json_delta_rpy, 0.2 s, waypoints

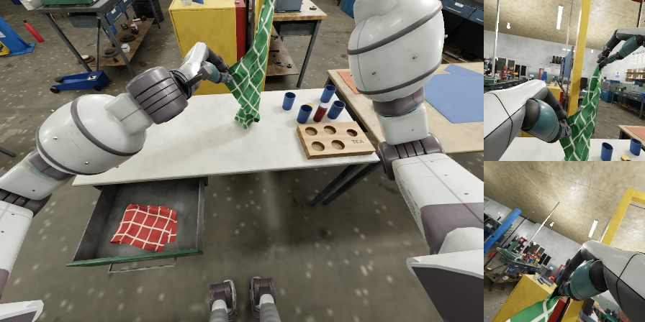R 813 -161 1360, 72 28 -63, 59 23 78, 0, tips 21 55 153, 33 65 154, 5 63 156. L 672 -5 1178, 46 -64 -62, -87 -20 -44, 0, tips 22 -50 154, 29 -65 156, 6 -62 154. Base. Camera 179 -6 1444, 55 -5 -84, -9 -100 0

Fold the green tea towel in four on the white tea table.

{"right": {"position": {"x": 7.3, "y": -10.3, "z": 10.0}, "rotation": {"roll": 0.0, "pitch": 0.0, "yaw": -2.5}, "thumb": {"thumb_x": 3.7, "thumb_y": 30.2, "thumb_z": -13.7}, "index": {"index_x": -4.0, "index_y": -17.1, "index_z": -8.1}, "middle": {"middle_x": 1.4, "middle_y": -12.5, "middle_z": -6.9}}, "left": {"position": {"x": -13.0, "y": 0.3, "z": 33.1}, "rotation": {"roll": 5.4, "pitch": -1.0, "yaw": -0.5}, "thumb": {"thumb_x": 3.4, "thumb_y": -32.8, "thumb_z": -14.6}, "index": {"index_x": -0.4, "index_y": 24.3, "index_z": -11.0}, "middle": {"middle_x": 0.7, "middle_y": 8.9, "middle_z": -4.7}}, "base": {"forward": 0.0, "left": 0.1, "turn_left": 0.0}}
